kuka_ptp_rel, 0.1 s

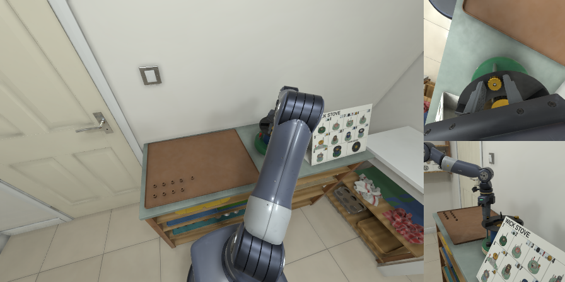R joints 38 52 52 0 77 -169, 519 -361 190, -1 0 -100, 75 66 -1, 36. Torso joints 519. Base. Head -16 45. Camera 19 130 747, 68 -19 -71, -27 -96 0

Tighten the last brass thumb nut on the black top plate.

PTP_REL {A1 0.06, A2 0.04, A3 -0.16, A4 0.00, A5 0.17, A6 0.45}
GRIP(0.0)
